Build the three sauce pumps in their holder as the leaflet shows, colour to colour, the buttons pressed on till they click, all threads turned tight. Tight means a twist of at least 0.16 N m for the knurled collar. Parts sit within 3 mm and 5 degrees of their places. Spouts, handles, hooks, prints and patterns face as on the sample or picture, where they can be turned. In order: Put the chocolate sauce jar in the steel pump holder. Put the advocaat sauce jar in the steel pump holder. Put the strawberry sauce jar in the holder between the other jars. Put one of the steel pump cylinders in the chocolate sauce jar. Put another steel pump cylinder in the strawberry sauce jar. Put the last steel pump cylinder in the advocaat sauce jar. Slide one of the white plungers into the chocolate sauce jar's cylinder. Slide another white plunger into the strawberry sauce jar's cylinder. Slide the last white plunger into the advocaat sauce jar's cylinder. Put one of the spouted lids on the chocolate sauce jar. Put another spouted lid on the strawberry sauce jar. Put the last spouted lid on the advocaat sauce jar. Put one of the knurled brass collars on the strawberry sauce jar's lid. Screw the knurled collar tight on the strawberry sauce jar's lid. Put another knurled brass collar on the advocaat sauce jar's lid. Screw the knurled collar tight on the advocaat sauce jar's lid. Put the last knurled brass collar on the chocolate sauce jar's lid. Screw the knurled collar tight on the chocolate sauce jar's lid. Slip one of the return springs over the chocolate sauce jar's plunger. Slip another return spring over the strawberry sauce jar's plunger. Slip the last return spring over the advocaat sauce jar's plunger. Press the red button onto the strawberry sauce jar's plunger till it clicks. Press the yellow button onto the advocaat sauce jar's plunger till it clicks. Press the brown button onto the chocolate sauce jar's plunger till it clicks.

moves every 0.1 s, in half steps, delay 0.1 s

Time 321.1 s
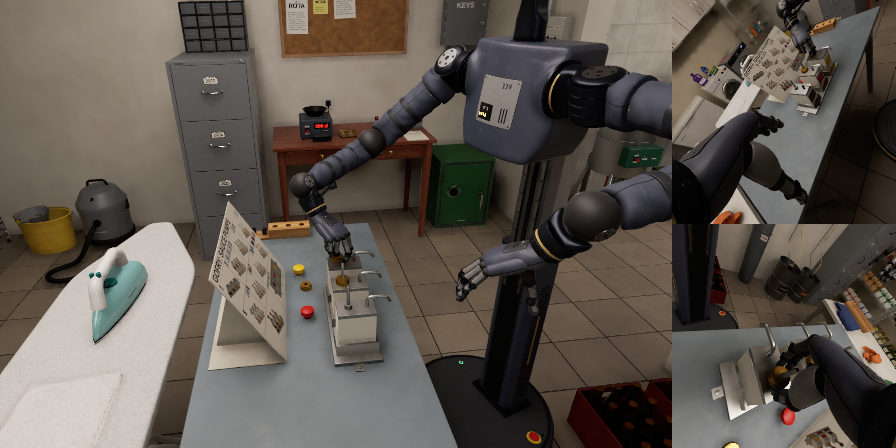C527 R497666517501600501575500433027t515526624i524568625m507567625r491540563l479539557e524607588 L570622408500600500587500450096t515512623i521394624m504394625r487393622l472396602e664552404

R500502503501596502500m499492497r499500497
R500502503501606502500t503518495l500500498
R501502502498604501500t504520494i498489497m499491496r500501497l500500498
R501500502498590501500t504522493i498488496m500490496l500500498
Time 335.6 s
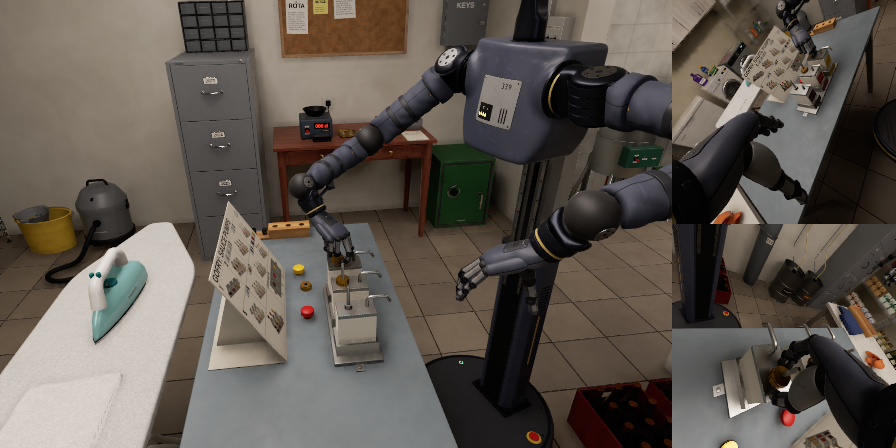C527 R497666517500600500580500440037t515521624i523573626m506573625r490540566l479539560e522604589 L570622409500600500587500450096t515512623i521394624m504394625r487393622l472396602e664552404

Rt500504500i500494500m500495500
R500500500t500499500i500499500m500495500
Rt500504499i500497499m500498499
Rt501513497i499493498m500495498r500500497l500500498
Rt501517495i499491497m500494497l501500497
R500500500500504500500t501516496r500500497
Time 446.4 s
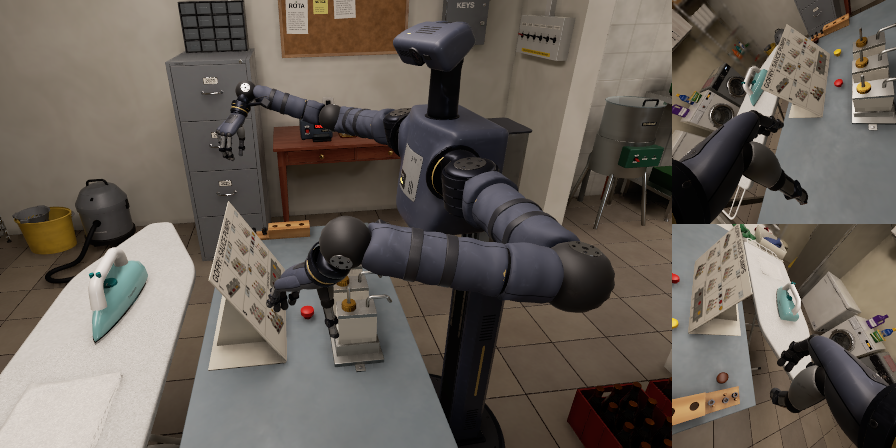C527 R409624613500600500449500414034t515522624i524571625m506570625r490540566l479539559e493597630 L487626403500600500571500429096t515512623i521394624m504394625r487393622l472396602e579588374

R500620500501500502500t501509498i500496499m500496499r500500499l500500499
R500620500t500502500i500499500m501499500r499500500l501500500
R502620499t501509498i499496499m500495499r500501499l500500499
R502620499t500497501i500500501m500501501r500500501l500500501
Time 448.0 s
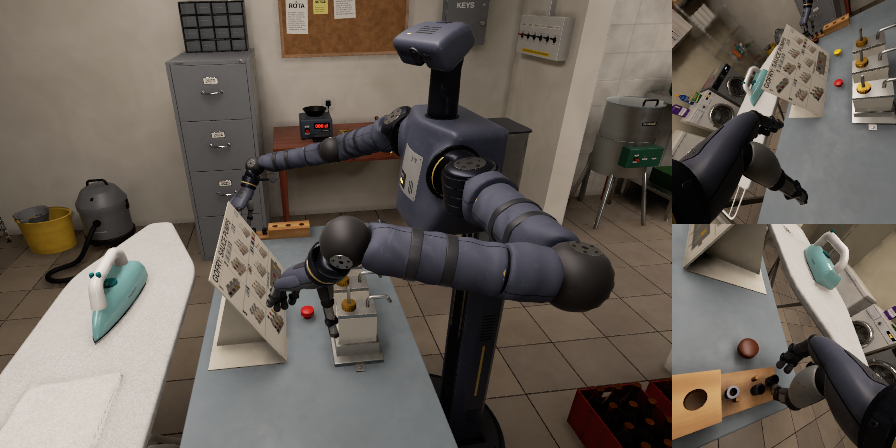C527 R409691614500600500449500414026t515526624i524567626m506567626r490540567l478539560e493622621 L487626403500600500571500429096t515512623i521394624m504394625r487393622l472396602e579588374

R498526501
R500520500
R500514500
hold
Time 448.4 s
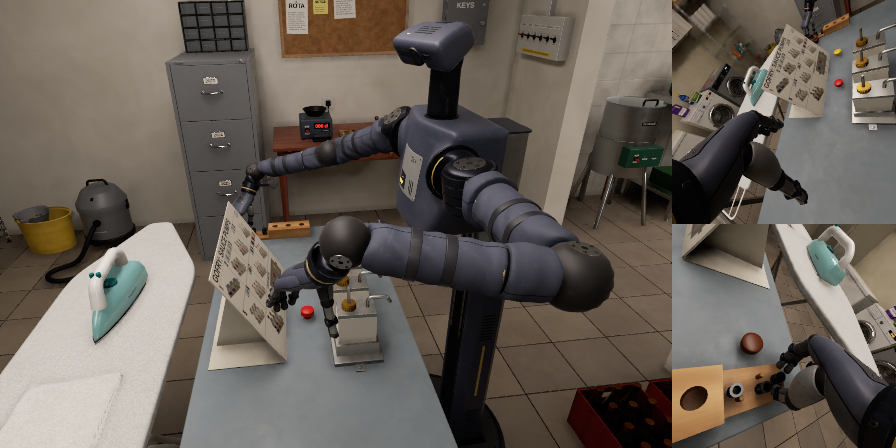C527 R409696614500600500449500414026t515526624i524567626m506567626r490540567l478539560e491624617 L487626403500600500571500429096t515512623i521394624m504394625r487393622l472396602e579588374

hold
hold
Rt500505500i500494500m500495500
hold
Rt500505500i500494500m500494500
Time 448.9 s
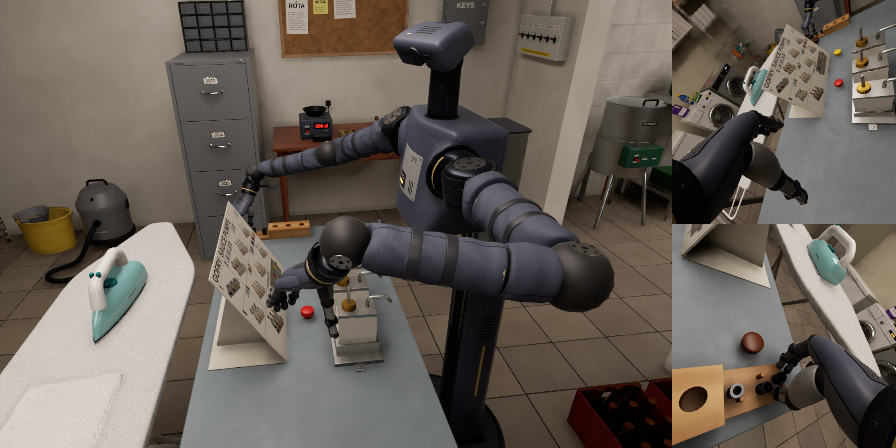C527 R409696614500600500449500414024t515527624i524566626m506566626r490540567l478539560e490624616 L487626403500600500571500429096t515512623i521394624m504394625r487393622l472396602e579588374

Rt500504500i500494500m500494500
Rt500504500i500494500m500494500
Rt500504500i500493500m500494500
Rt499500500i500498500
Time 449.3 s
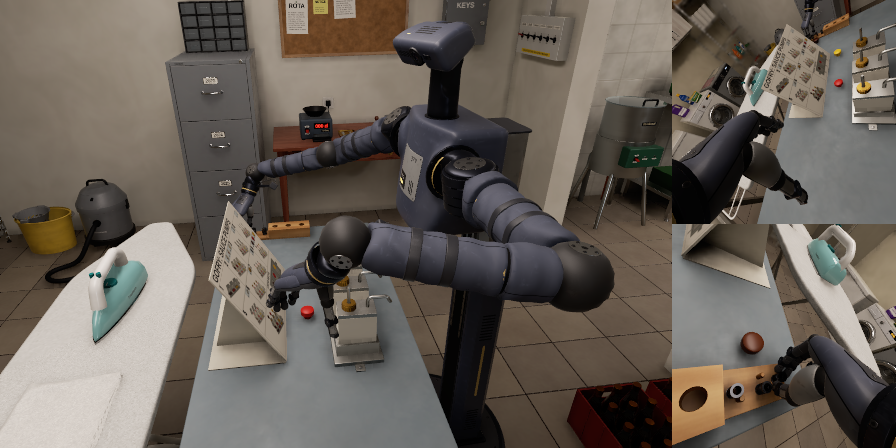C527 R409696614500600500449500414011t515533625i524558626m506558626r490540567l478539560e490624616 L487626403500600500571500429096t515512623i521394624m504394625r487393622l472396602e579588374

Rt500505498i499497498m500498498r500500499l501500499
Rt501510497i499496498m500497498r500500497l501500497
Rt501511497
Rm500496498r500500497l501500497
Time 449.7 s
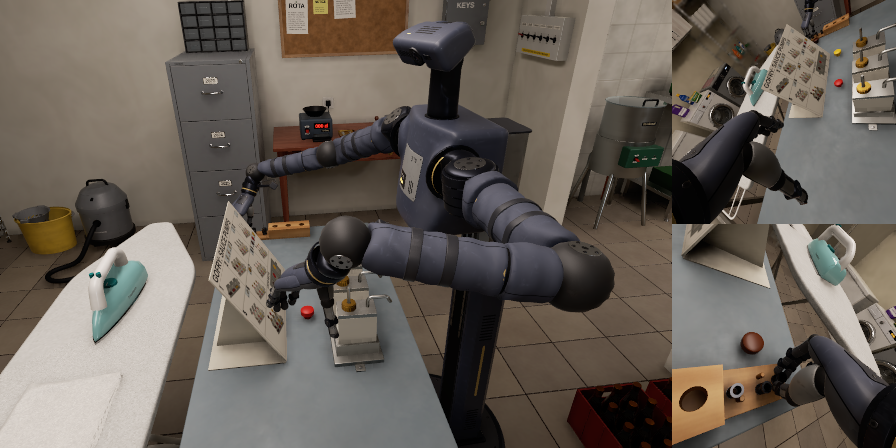C527 R409696614500600500449500414009t515533624i524556626m506557625r490540565l479539559e490624617 L487626403500600500571500429096t515512623i521394624m504394625r487393622l472396602e579588374

R500496500i499495498r500500497l501500497
R500490500r500500497
R500482500r500500497l500500498
R503472497r500500497l500500498e514484524
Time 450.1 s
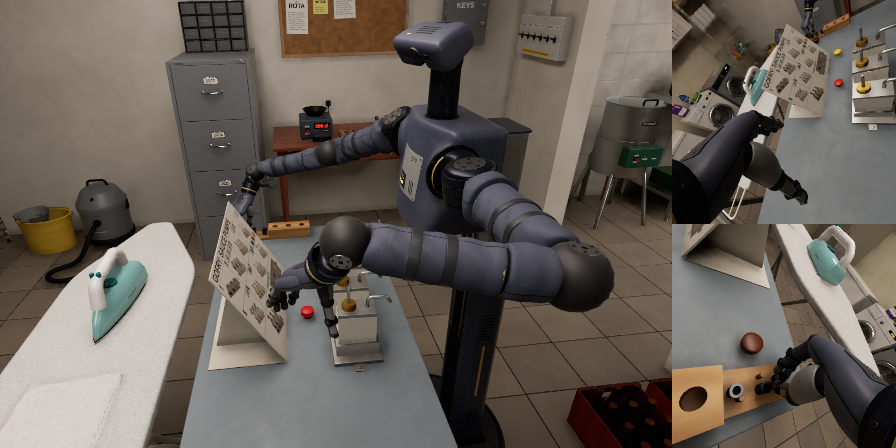C527 R409695614500600500449500414008t515534624i524556626m506557625r490540561l480539555e491624617 L487626403500600500571500429096t515512623i521394624m504394625r487393622l472396602e579588374

R508460491
R518448475r500501498l500501498
R531442452
R545438435
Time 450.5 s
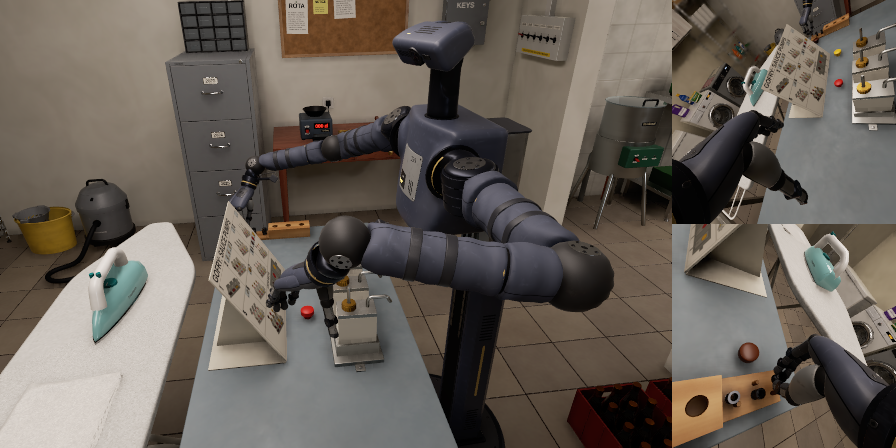C527 R411687611500600501449500414008t515534624i524556625m506557625r491540559l479540553e496620625 L487626403500600500571500429096t515512623i521394624m504394625r487393622l472396602e579588374

R553436422r499501499l500501499
R556436414
R558440410
R558442410r500501499l500501499
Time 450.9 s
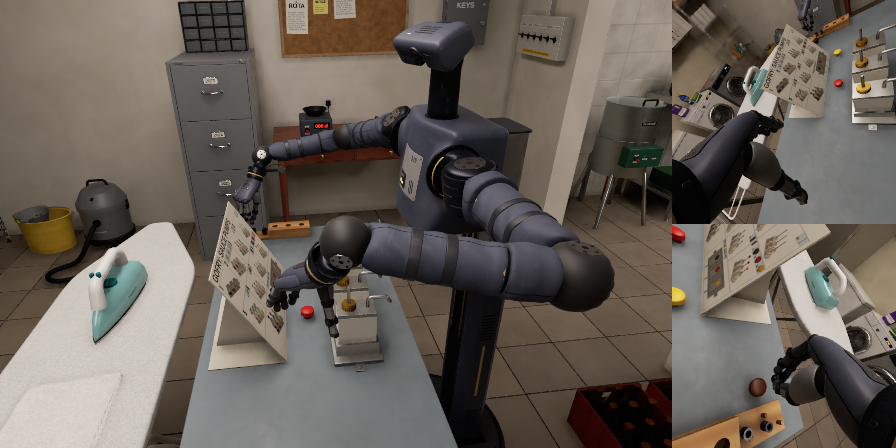C527 R421673595499600501449501414008t515534624i524556625m506557625r490541557l479541552e507613635 L487626403500600500571500429096t515512623i521394624m504394625r487393622l472396602e579588374

R560444408e517468517
R558448407
R560452405499498498500r500502499
R559456404499496498500
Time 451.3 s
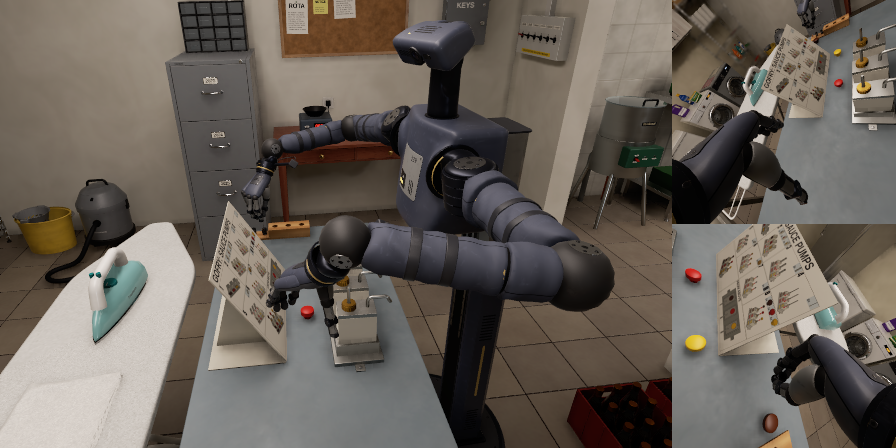C527 R434661575499600501449500414008t515534624i524556625m506557625r490542556l478542551e511607639 L487626403500600500571500429096t515512623i521394624m504394625r487393622l472396602e579588374

R557460402499494498500
R558466400499494498500
R559472398499494498500
R561476397499494498500
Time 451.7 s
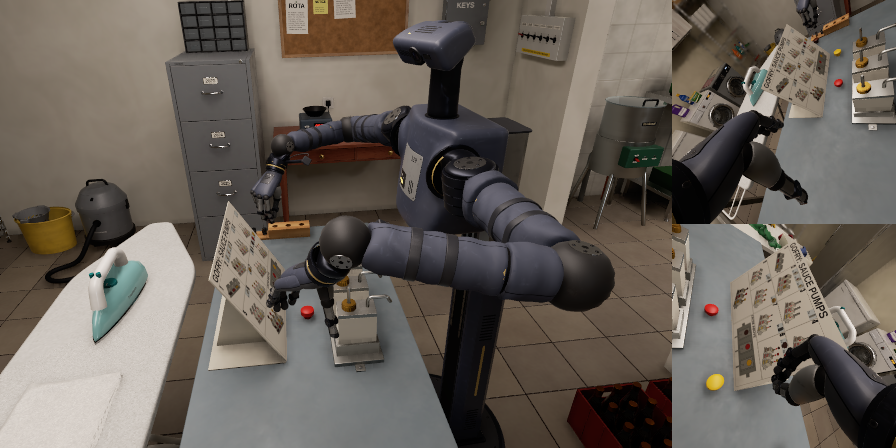C527 R447653554500600501452501412008t515534624i524556625m506557625r490543556l478542551e507608637 L487626403500600500571500429096t515512623i521394624m504394625r487393622l472396602e579588374

R561480397500494500500e449526459
R558484397498492501500
R560488395499492498500
R560490395499492498500
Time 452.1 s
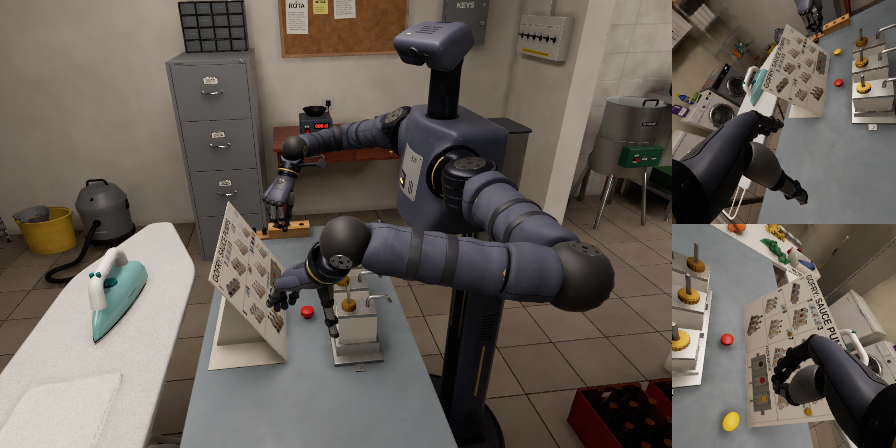C527 R460648531499600500456500410008t515534624i524556625m506557625r490543556l478542551e496614627 L487626403500600500571500429096t515512623i521394624m504394625r487393622l472396602e579588374

R561492397500492500500
R564492397500492500500
R564490397500494500500
R565488399500494500500
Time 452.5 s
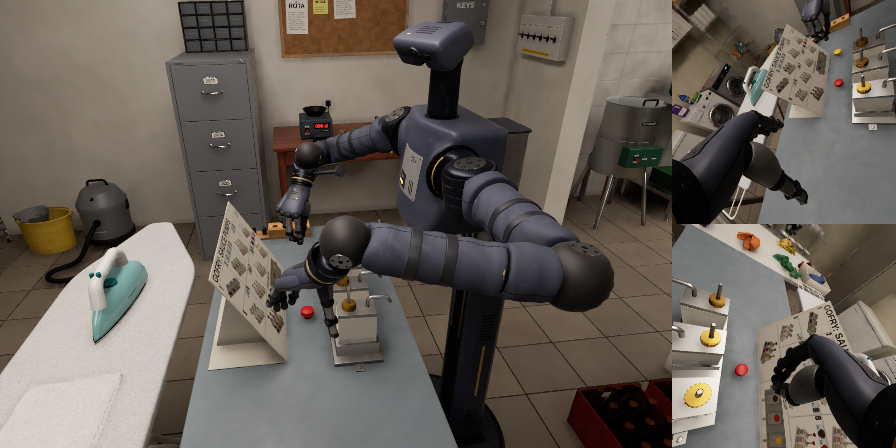C527 R473647509500600500462500408008t515534624i524556625m506557625r490543556l478542551e483622608 L487626403500600500571500429096t515512623i521394624m504394625r487393622l472396602e579588374

R566486400498492501500
R567486402498492501500
R570486402499494498500
R570488405499494498500
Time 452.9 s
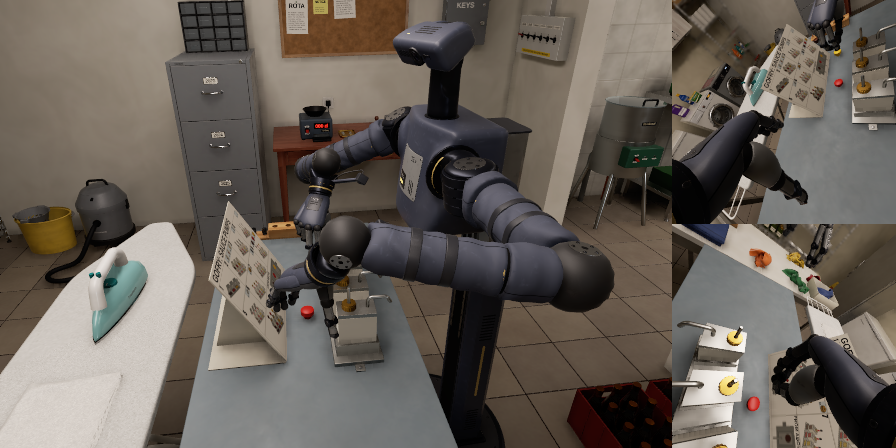C527 R488644487499600500467500406008t515534624i524556625m506557625r490543556l478542551e474626581 L487626403500600500571500429096t515512623i521394624m504394625r487393622l472396602e579588374

R571496410500494500500
R559506424e505494404
R536518456498498501500e508502450
R515524483
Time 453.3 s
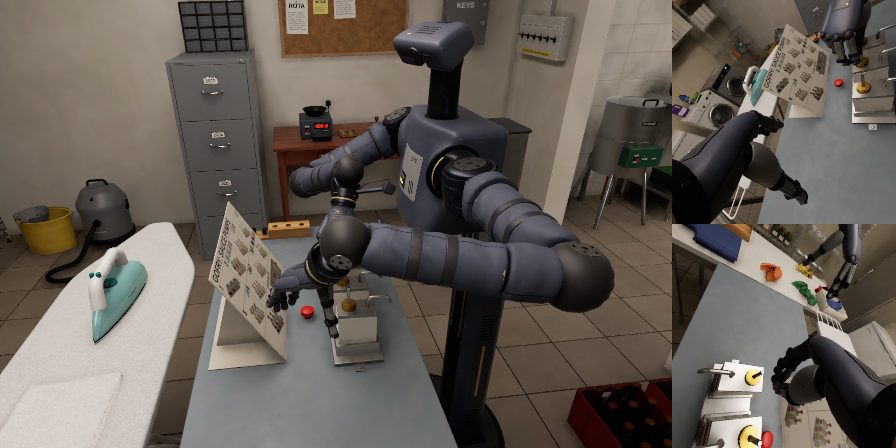C527 R502643467500600501470501405008t515534624i524556625m506557625r490543556l478542551e473626556 L487626403500600500571500429096t515512623i521394624m504394625r487393622l472396602e579588374

R503516497499498498500
hold
hold
hold
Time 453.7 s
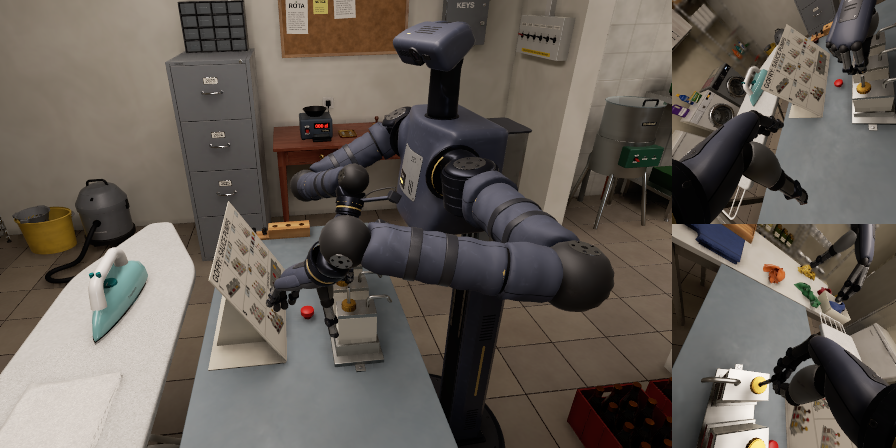C527 R504646465500600500471500404008t515534624i524556625m506557625r490543556l478542551e474627554 L487626403500600500571500429096t515512623i521394624m504394625r487393622l472396602e579588374

R503504500
R503510500
R501512502
R501512502
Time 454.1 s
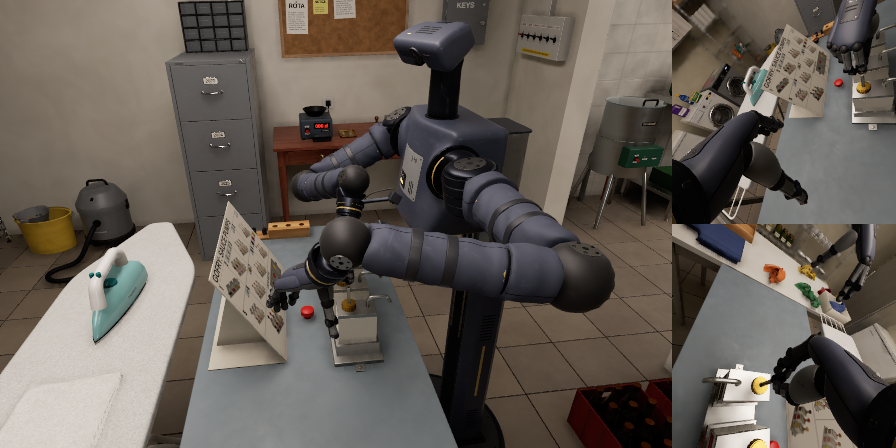C527 R504647465500600500471500404008t515534624i524556625m506557625r490543556l478542551e474628554 L487626403500600500571500429096t515512623i521394624m504394625r487393622l472396602e579588374

R500512500t502509497
R500512500
R500512500
R500512500
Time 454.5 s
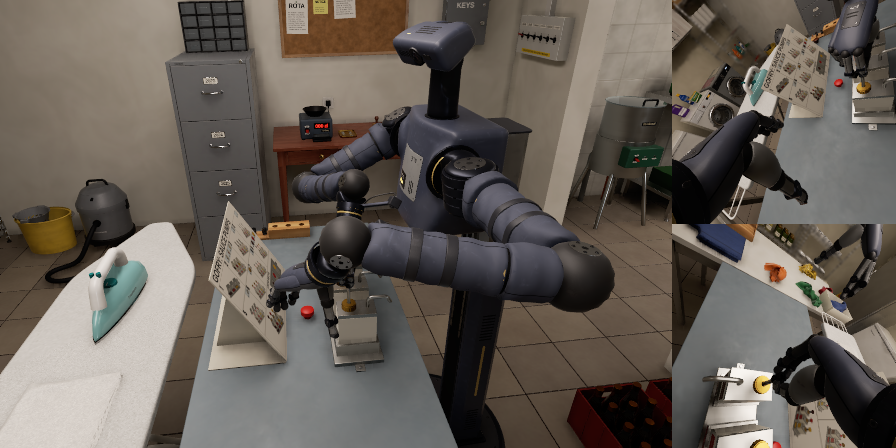C527 R504650465500600500471500404008t516534624i524556625m506557625r490543556l478542551e475629555 L487626403500600500571500429096t515512623i521394624m504394625r487393622l472396602e579588374

R500516500
R501520502
R501528502
R500532500
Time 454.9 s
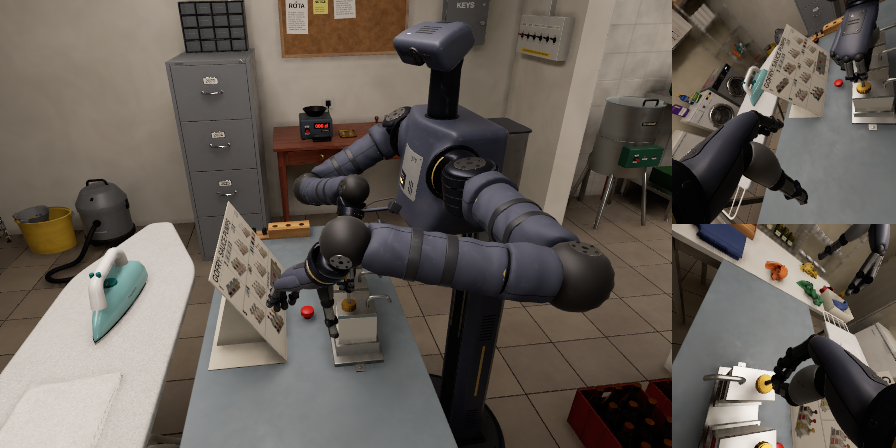C527 R504654465500600500471500404008t516534624i524556626m506557625r490543556l478542551e476631556 L487626403500600500571500429096t515512623i521394624m504394625r487393622l472396602e579588374

R498528501
R500522500
R500516500
R500510500
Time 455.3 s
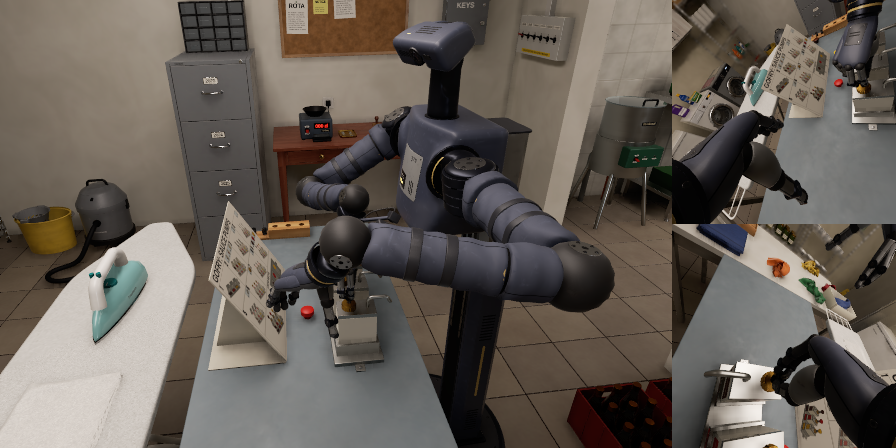C527 R504660465500600500471500404008t516534624i524556626m506557625r490543556l478542551e477634558 L487626403500600500571500429096t515512623i521394624m504394625r487393622l472396602e579588374

R501506502
R501504502
hold
Rt500509498
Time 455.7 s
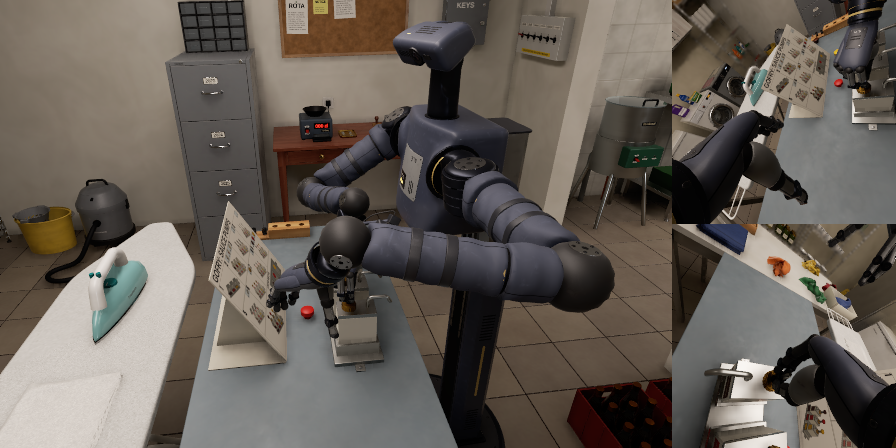C527 R504661465500600500471500404008t516534624i524556626m506557625r490543556l478542551e478635559 L487626403500600500571500429096t515512623i521394624m504394625r487393622l472396602e579588374

hold
R500500500
Rt500507498i499496499m500497499
Rt500502500i500499500m500499500
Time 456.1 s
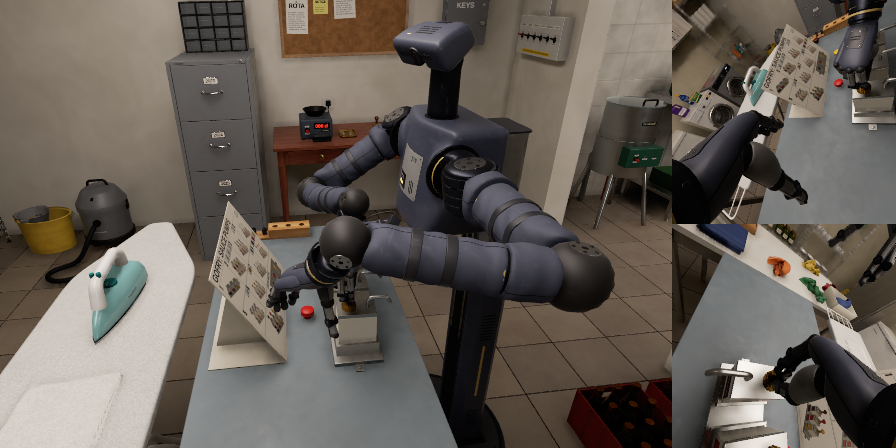C527 R504661465500600500471500404008t516534624i524556626m506557625r490543556l478542551e478635559 L487626403500600500571500429096t515512623i521394624m504394625r487393622l472396602e579588374

Rt500499500i500501500m500501500
Rt500498500i500502500m500502500
Rt500497500i500503500m500503500
Rt500496500i500504500m500504500
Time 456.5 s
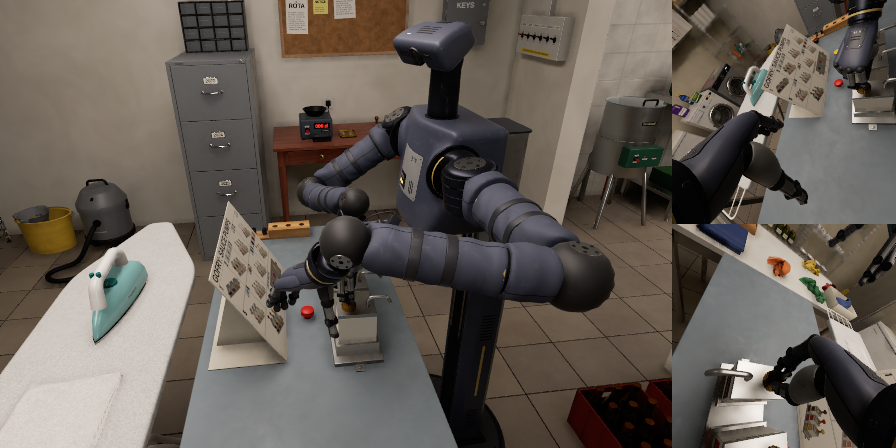C527 R504661465500600500471500404011t516532625i525558626m506558626r490543556l478542551e478635559 L487626403500600500571500429096t515512623i521394624m504394625r487393622l472396602e579588374

Rt500495500i500508500m500508500r500498504l500498504
Ri499507500m500506500l500499503
Rt499498500r500498507l501498506
Rr500500504l500499503
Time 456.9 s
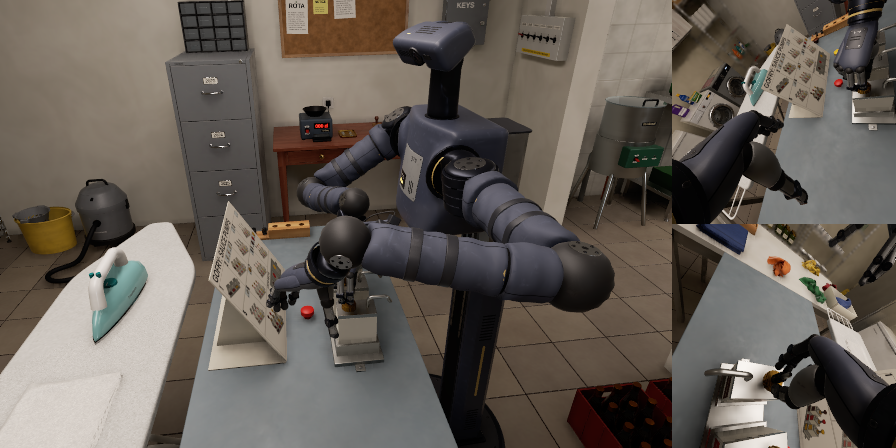C527 R504661465500600500471500404023t516528625i524565626m506565626r490541559l478541553e478635559 L487626403500600500571500429096t515512623i521394624m504394625r487393622l472396602e579588374

Rr500500504l500500503
Rl500500502
Rr500500502
Rr500500502
Rl501500501
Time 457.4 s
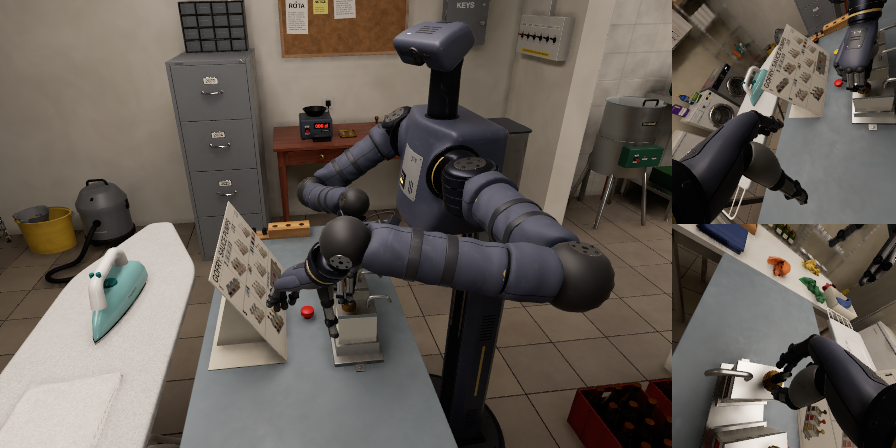C527 R504661465500600500471500404025t515527625i524567626m506566626r490541565l478540558e478635559 L487626403500600500571500429096t515512623i521394624m504394625r487393622l472396602e579588374

Rr500499501
R500494500
R500482500l500499501
R498458501
R496438508
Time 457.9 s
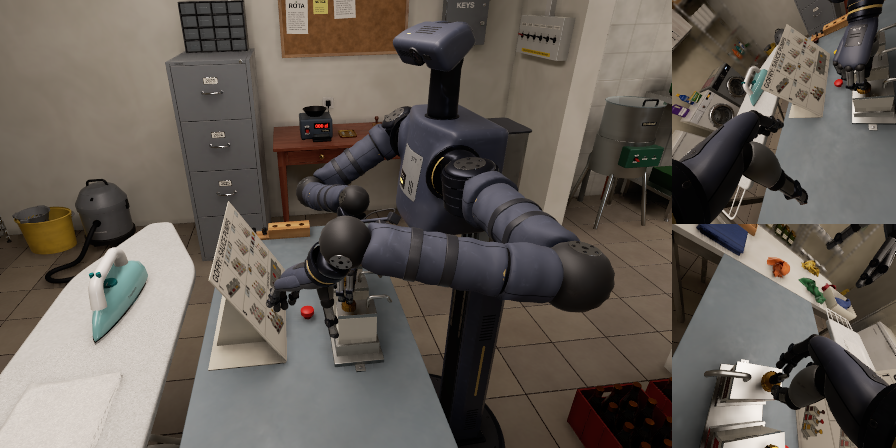C527 R504659465500600500471500404025t515527625i524567626m506566626r490540566l479539559e478634558 L487626403500600500571500429096t515512623i521394624m504394625r487393622l472396602e579588374

R480436542
R459448579501498502500
R446468605
R442484613500498500500e499476636
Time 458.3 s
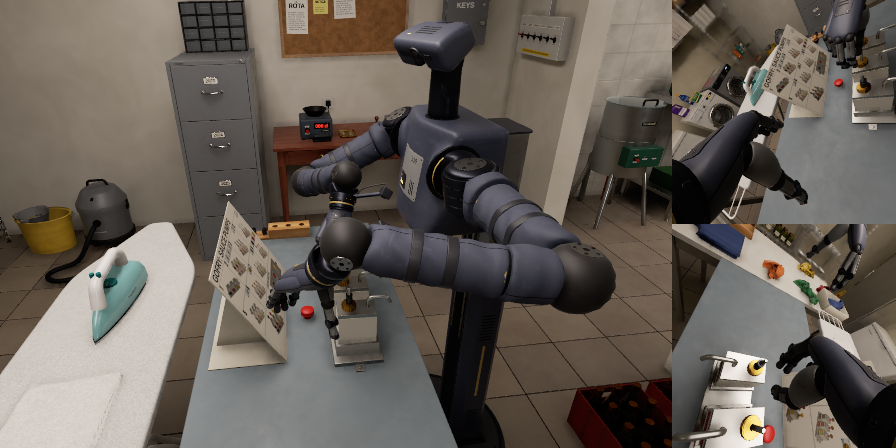C527 R498646476499600500472500404025t515527625i524567626m506566626r490540566l479539560e473628565 L487626402500600501571500429096t515512623i521394624m504394625r487393622l472396602e579588374

R442496613500496500500
R443500610502496499500
R444506609502496499500
R443508610500496500500
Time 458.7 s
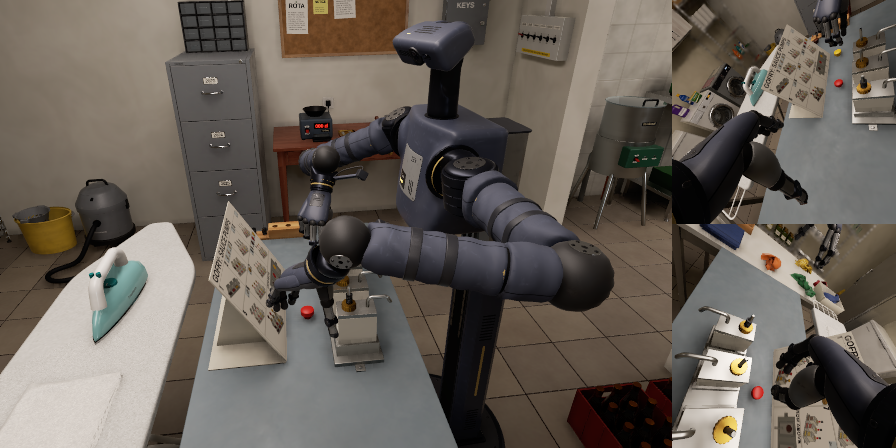C527 R486645501499600500474500403025t515527625i524567626m506566626r490540566l479539560e477623595 L487626403500600500571500429096t515512623i521394624m504394625r487393622l472396602e579588374

R444512612500496500500
R442514613
R443518610502496499500
R443520610
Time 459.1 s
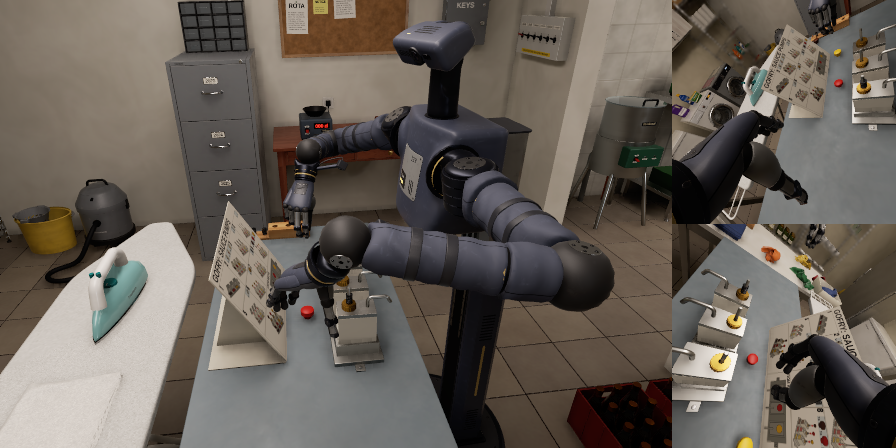C527 R473648525500600500477500403025t515527625i524567626m506566626r490540566l479539560e492616623 L487626403500600500571500429096t515512623i521394624m504394625r487393622l472396602e579588374

R444524609500496500500
R444526609500496500500
R443528608500496500500
R443532608501496502500
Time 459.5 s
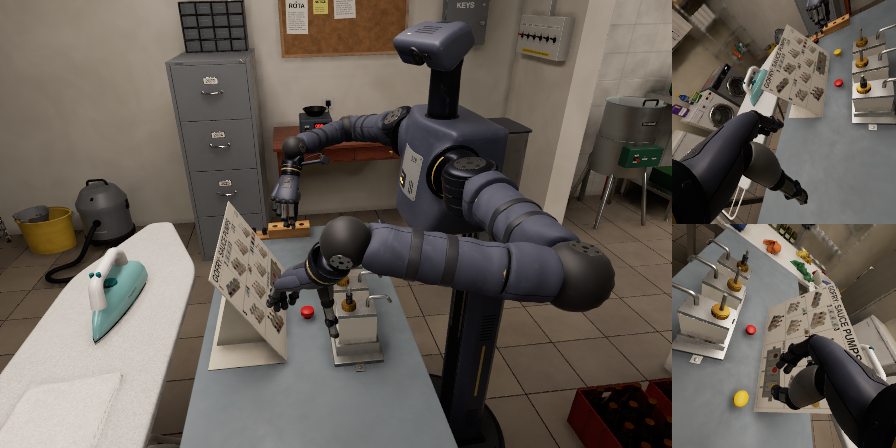C527 R461653549500600500480500402025t515527625i524567626m506566626r490540566l479539560e507607637 L487626403500600500571500429096t515512623i521394624m504394625r487393622l472396602e579588374

R444534606501496502500
R444536606500494500500
R446540605
R446544605501496502500
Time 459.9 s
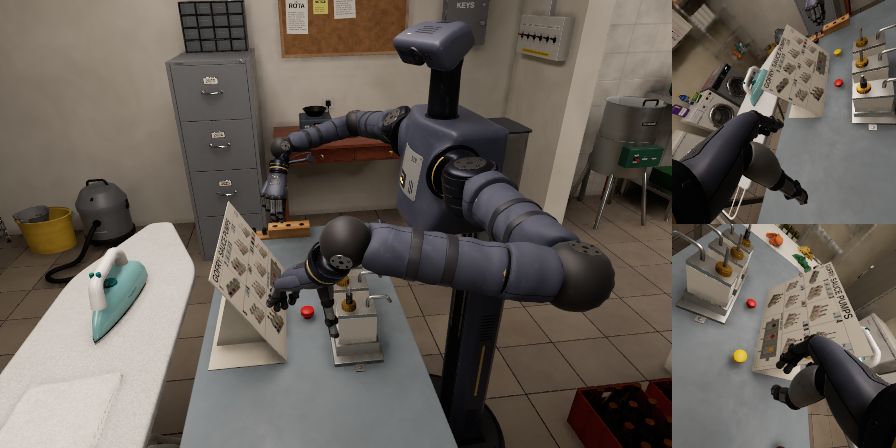C527 R449661572500600499483499402025t515527625i524567626m506566626r490540566l479539560e514604642 L487626403500600500571500429096t515512623i521394624m504394625r487393622l472396602e579588374

R448548604503496500500
R448552601503496500500e479520486
R448558598501496502500e472524481
R448560595501496502500
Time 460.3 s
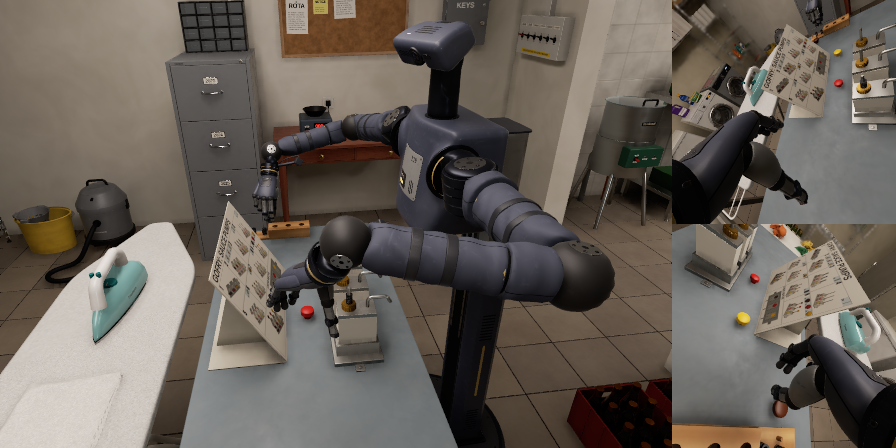C527 R438672595500600500485500401025t515527625i524567626m506566626r490540566l479539560e512607640 L487626403500600500571500429096t515512623i521394624m504394625r487393622l472396602e579588374

R455566590
R459566579501498502500
R470552558
R480534536503498500500
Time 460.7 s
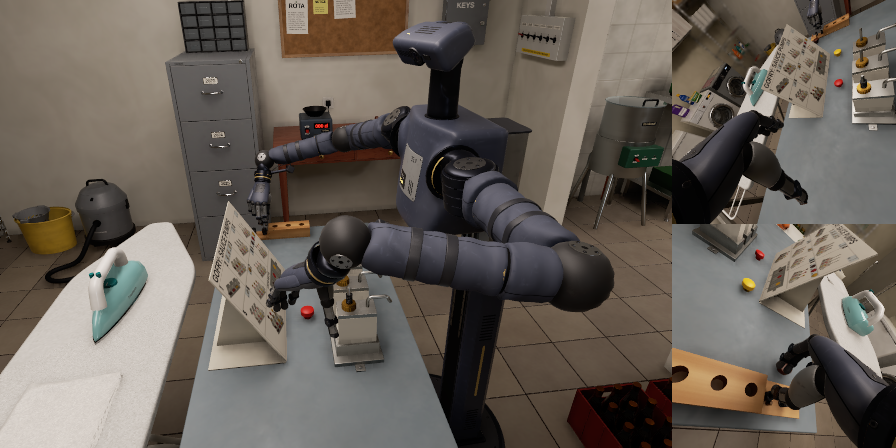C527 R428686613500600499487499401025t515527625i524567626m506566626r490540566l479539560e504615633 L487626403500600500571500429096t515512623i521394624m504394625r487393622l472396602e579588374

R491516518
hold
hold
hold
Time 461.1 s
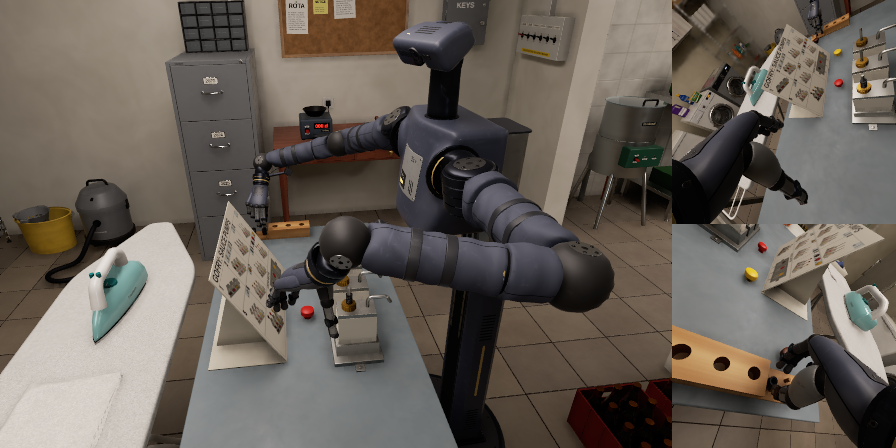C527 R427689617500600500488500401025t515527625i524567626m506566626r490540566l479539560e499618628 L487626403500600500571500429096t515512623i521394624m504394625r487393622l472396602e579588374

R498514501
R498526501
R498532501
R498530501
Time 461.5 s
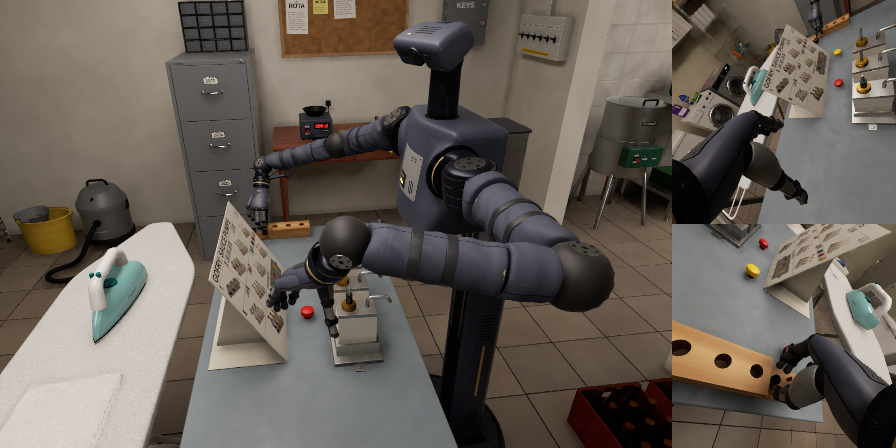C527 R426692617500600500488500401025t515527625i524567626m506566626r490540566l479539560e498619627 L487626403500600500571500429096t515512623i521394624m504394625r487393622l472396602e579588374

R500522500
R500512500
R500506500
hold
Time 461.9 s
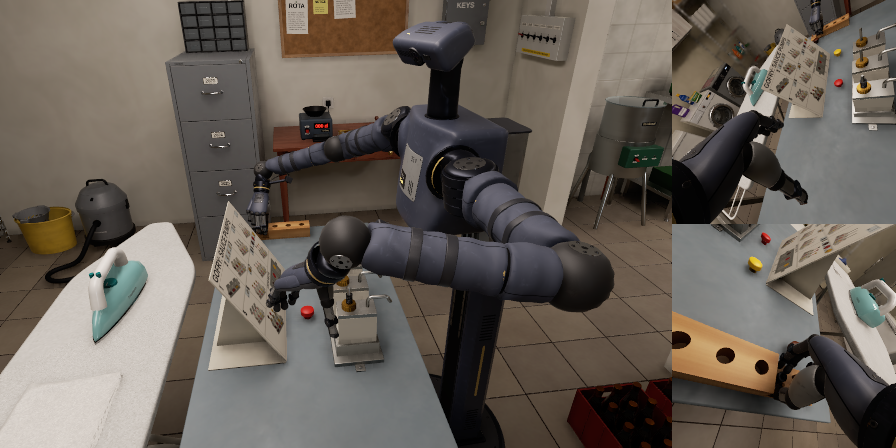C527 R426696617500600500488500401025t515527625i524567626m506566626r490540566l479539560e497622624 L487626403500600500571500429096t515512623i521394624m504394625r487393622l472396602e579588374

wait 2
Rt500506500i500493500m500494500
hold
Rt500506500i500493500m500494500
Rt500506499i500493499m500494499
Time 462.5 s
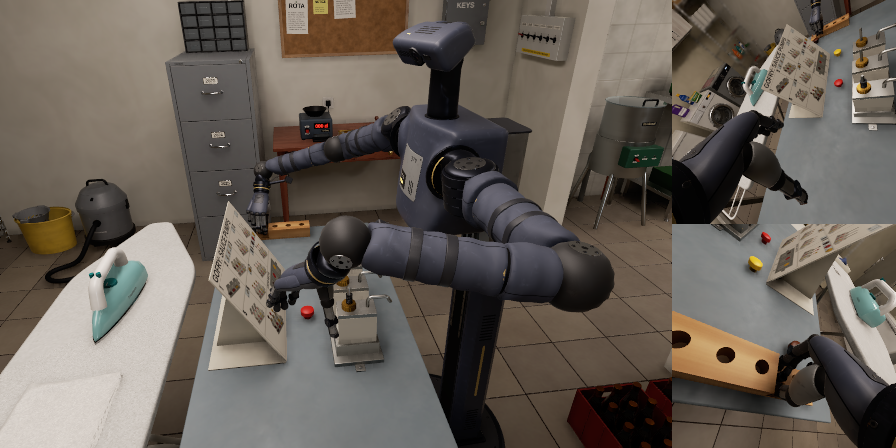C527 R426697617500600500488500401015t515532625i524561626m506561626r490540566l479539560e497622624 L487626403500600500571500429096t515512623i521394624m504394625r487393622l472396602e579588374

Rt500506499i500493499m500494499
Rt500502499i500497499m500499499
Rt501506498i499498499m500498499r500500499l500501499
Rt502511496i499497498m500497498r500500497l501500497
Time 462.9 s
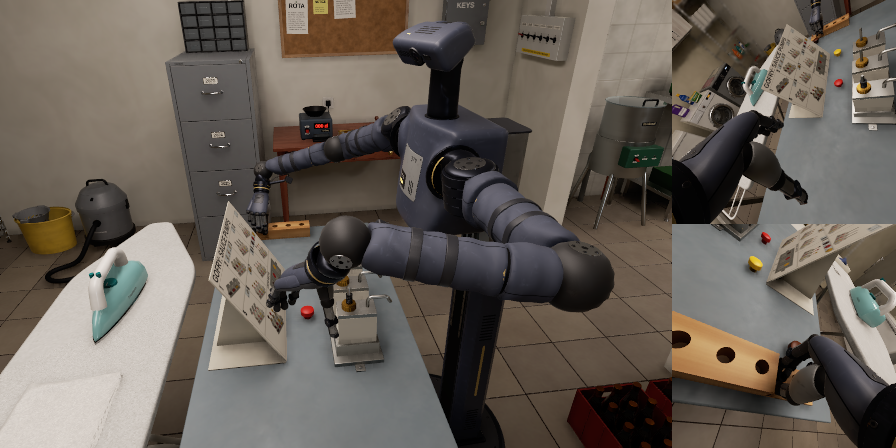C527 R426697617500600500488500401010t515533625i524557626m506558625r490540566l479539560e497622624 L487626403500600500571500429096t515512623i521394624m504394625r487393622l472396602e579588374

R500498500t501510497l501500497
R500496500i499495499r500500497l501501497
R500490500m499496498r500500497l501500497
R502482499r500500497l500500498
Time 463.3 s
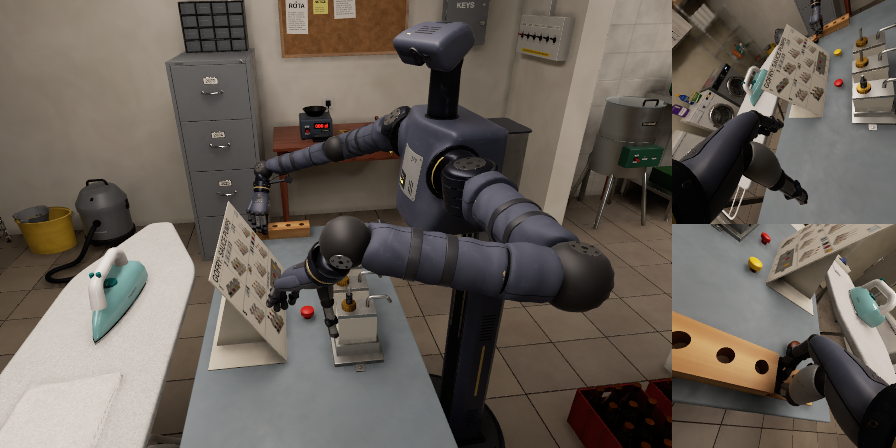C527 R426696617500600500488500401008t515535624i524558626m507558625r490540562l479540556e497622624 L487626403500600500571500429096t515512623i521394624m504394625r487393622l472396602e579588374

R502472496i499495498r500500497l500500498
R505462491500498500500
R516450475500496500500t502508498r500501497l500501498
R531440449499492498500e539462543
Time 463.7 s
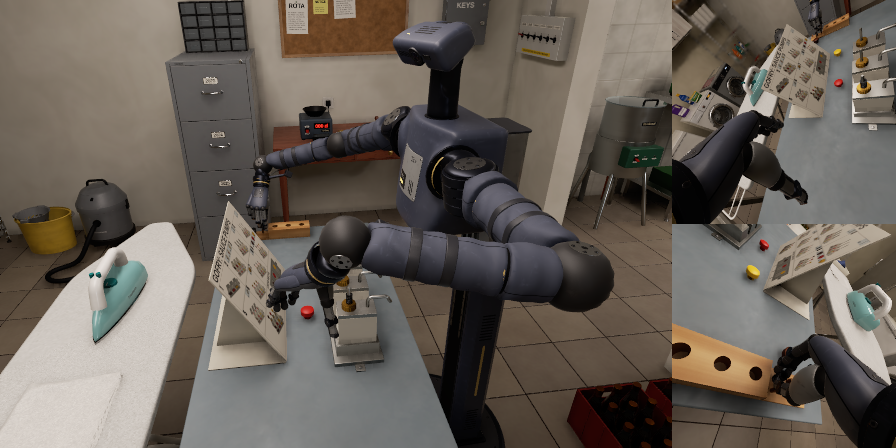C527 R427689615500600501489500401008t514535624i524557626m506558625r491540559l479540554e499619628 L487626403500600500571500429096t515512623i521394624m504394625r487393622l472396602e579588374

R545436428499490498500
R550436416500488500500m500497499r499501499l500501499
R552440412498486501500
R552442409497486500500
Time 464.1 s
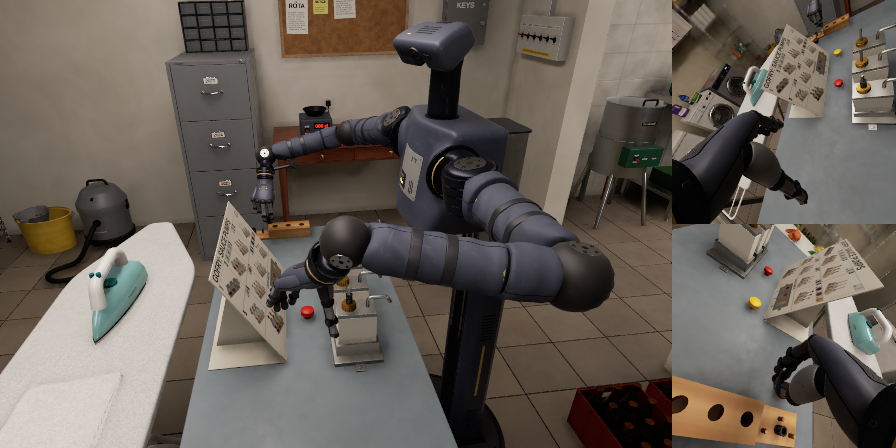C527 R437675600499600501497501400008t515535624i524557626m506558625r490541557l479541552e508611637 L487626403500600500571500429096t515512623i521394624m504394625r487393622l472396602e579588374

R554444408499486498500i498494498r500501499l500501499
R554446408499486498500
R554446408499484498500
R556448406499484498500
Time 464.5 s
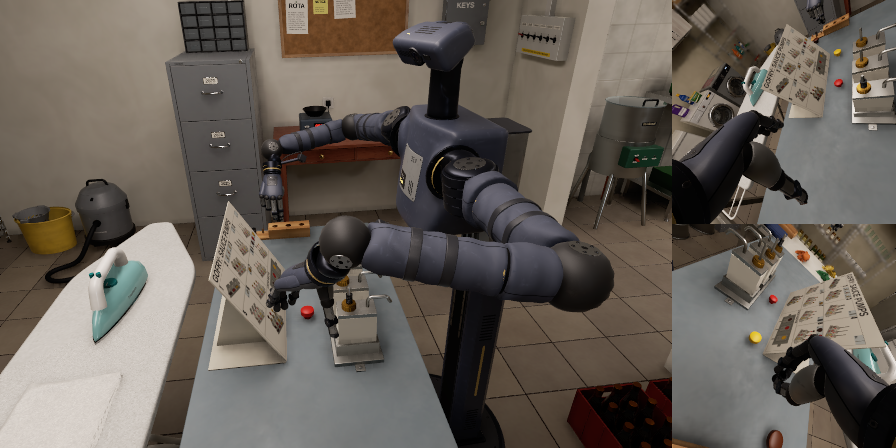C527 R448664580500600500508501400008t515535624i524557626m506558625r490542556l478542551e512606640 L487626403500600500571500429096t515512623i521394624m504394625r487393622l472396602e579588374

R556454406499484498500e484496493
R556456406497484500500
R556458404498484501500
R557462402500484500500
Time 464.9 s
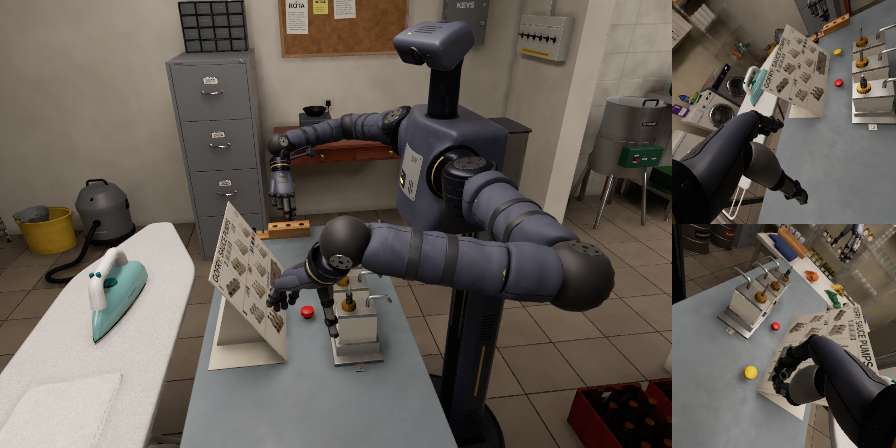C527 R461653559500600500520500402008t515535624i524557626m506558625r490542556l478542551e509606638 L487626403500600500571500429096t515512623i521394624m504394625r487393622l472396602e579588374

R557466402499484498500
R557470402499484498500
R559472401500484500500
R561474400500484500500e432520432
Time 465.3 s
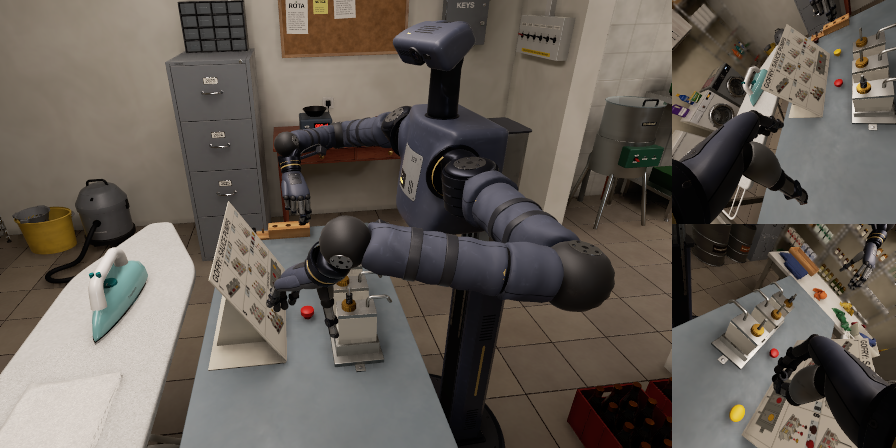C527 R473646538500600500532500405008t515535624i524557626m506558625r490542556l478542551e498611630 L487626403500600500571500429096t515512623i521394624m504394625r487393622l472396602e579588374

R559478398499484498500e431518424
R559482398499486498500
R561486400500486500500
R561490400498486501500
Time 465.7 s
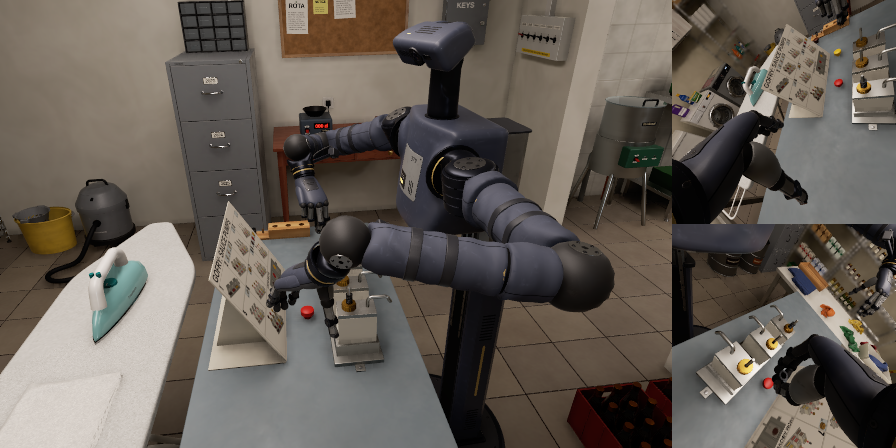C527 R486642515500600501542500409008t515535624i524557626m506558625r490542556l478542551e483615613 L487626403500600500571500429096t515512623i521394624m504394625r487393622l472396602e579588374

R559498401497488500500
R557510405499490498500
R545520425500492500500
R526528459498494501500
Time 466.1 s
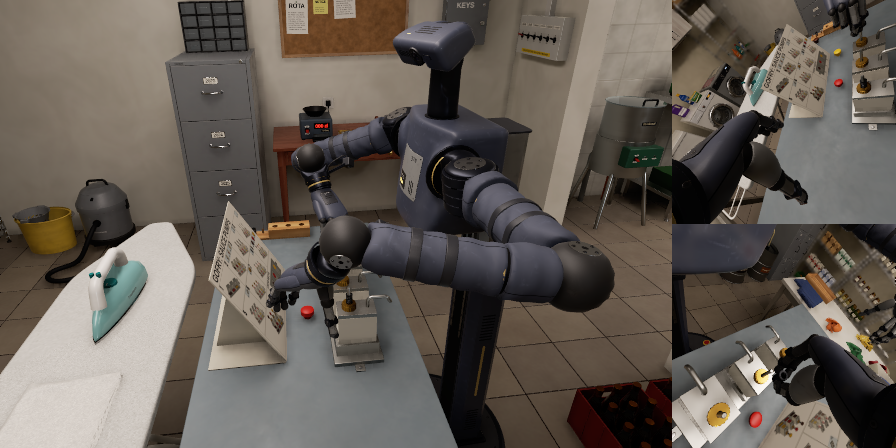C527 R499642494500600501550501414008t515535624i524557626m506558625r490542556l478542551e473619590 L487626403500600500571500429096t515512623i521394624m504394625r487393622l472396602e579588374

R510526487
hold
hold
hold
